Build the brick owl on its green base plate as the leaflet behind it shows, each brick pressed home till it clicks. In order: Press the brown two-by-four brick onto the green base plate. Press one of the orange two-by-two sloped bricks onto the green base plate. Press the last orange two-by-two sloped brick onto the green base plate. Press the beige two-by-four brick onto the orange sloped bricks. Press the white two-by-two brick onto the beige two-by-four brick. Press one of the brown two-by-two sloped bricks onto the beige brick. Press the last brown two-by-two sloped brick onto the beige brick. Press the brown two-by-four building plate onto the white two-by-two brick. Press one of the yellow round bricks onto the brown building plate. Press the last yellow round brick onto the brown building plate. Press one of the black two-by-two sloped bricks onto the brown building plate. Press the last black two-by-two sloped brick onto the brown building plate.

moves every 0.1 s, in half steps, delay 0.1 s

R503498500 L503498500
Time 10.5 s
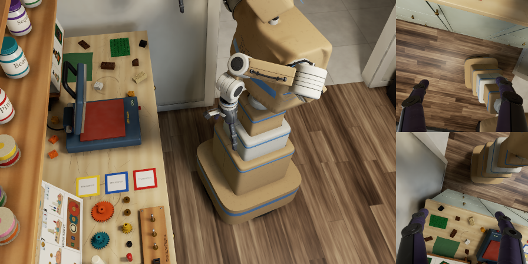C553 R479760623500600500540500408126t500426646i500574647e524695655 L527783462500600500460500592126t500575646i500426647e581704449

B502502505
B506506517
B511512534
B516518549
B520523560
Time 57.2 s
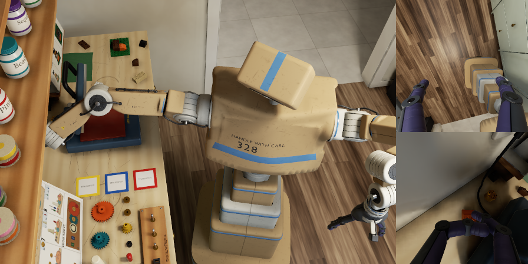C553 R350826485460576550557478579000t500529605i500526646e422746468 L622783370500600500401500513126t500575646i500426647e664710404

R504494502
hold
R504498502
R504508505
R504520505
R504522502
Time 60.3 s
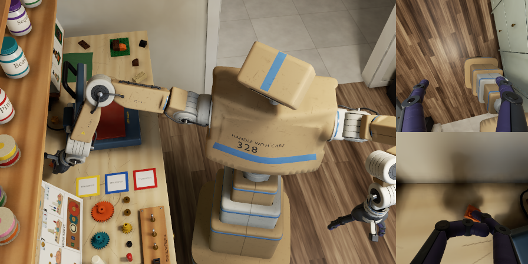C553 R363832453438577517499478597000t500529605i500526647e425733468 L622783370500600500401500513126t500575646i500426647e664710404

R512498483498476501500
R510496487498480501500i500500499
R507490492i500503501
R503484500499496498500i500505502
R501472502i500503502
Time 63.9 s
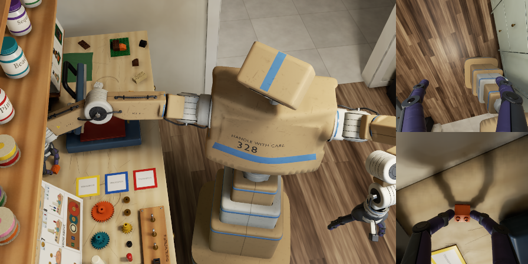C553 R361833455500600500525500597029t500477646i500523647e422748462 L622783370500600500401500513126t500575646i500426647e664710404

R507480500t500510496i500484494
R515464496i500486495
R541456485t500511496i500485495
R569460476t500510497
R592460469e517434550
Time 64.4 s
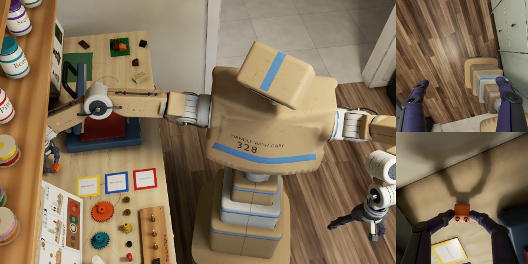C553 R369826452500600499525501597026t500478646i500521646e424737466 L622783370500600500401500513126t500575646i500426647e664710404

R604462465
R607464463
R607466463
R610464460
R610464460
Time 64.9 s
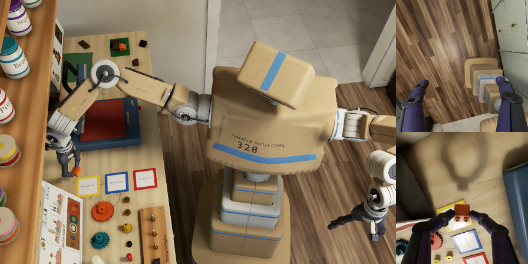C553 R392818443499600500525501597026t500478646i500521646e430724480 L622783370500600500401500513126t500575646i500426647e664710404

R609466462
R607468460
R609466459
R607466460500500497500
R606468461
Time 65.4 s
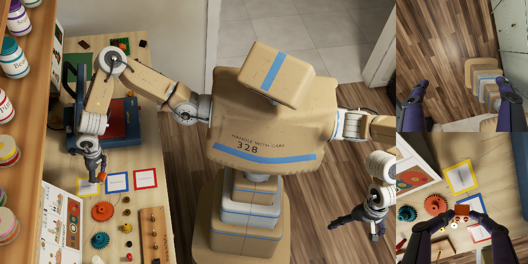C553 R420810432499600500525501597026t500478646i500521646e434718481 L622783370500600500401500513126t500575646i500426647e664710404

R600470463
R581476472
R562482479
R536488488
hold
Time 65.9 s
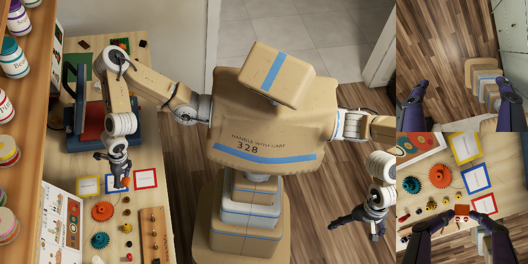C553 R440804425499600500525500597026t500478646i500521646e435714476 L622783370500600500401500513126t500575646i500426647e664710404

hold
hold
hold
hold
R501498502
R500498500
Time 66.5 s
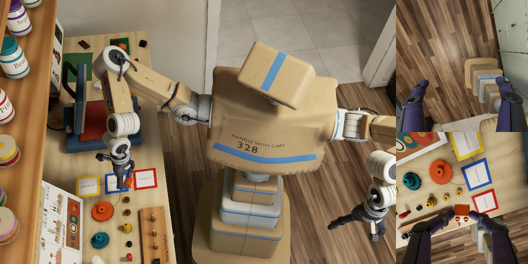C553 R441804424500600500525500597026t500478646i500521646e435715476 L622783370500600500401500513126t500575646i500426647e664710404

hold
hold
hold
B499500498
B494497490
B486493477
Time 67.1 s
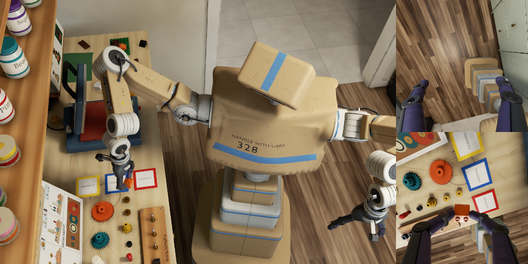C553 R440804425500600500526500597026t500478646i500521646e435715478 L622783370500600500401500514126t500575646i500426647e663710404

B477490464
B469487451
B462484440
B458482433
B453481426
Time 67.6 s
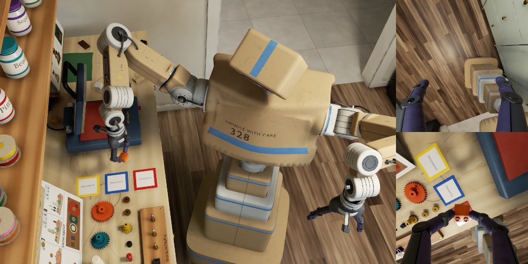C553 R431804462500600500541500591026t500478646i500521646e435715520 L601782378500600500405500530126t500575646i500426647e646710404

B452480423
B452480424
B453481426
B455482429
B460483436
